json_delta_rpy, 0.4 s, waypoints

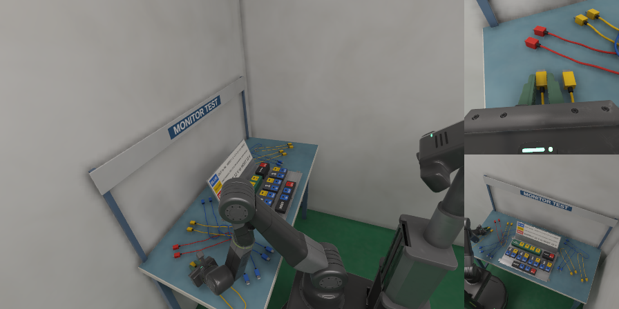R 575 132 21, 83 -25 -50, -29 -96 -1, 17. Base. Camera 67 501 920, 44 -73 -52, -89 -45 -13

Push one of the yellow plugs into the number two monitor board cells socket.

{"arm": {"position": {"x": -11.9, "y": -28.2, "z": 89.3}, "rotation": {"roll": 5.2, "pitch": -0.4, "yaw": -5.3}, "grip": 0.00}, "base": {"forward": 0.1, "left": -0.1, "turn_left": 0.0}}
